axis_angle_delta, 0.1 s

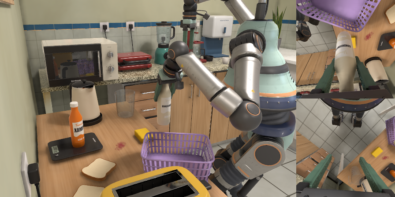R 348 0 382, 0 0 -100, 0 100 0, 80. L 314 354 238, 38 -33 -87, 66 75 0, 49. Camera -65 1162 561, 45 -82 -35, -88 -48 0

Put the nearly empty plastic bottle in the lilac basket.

right position: 0.0 0.0 0.0
left position: -2.8 4.5 -0.8; rotation: -0.01 0.00 1.00 6.1; gripper: 4.5
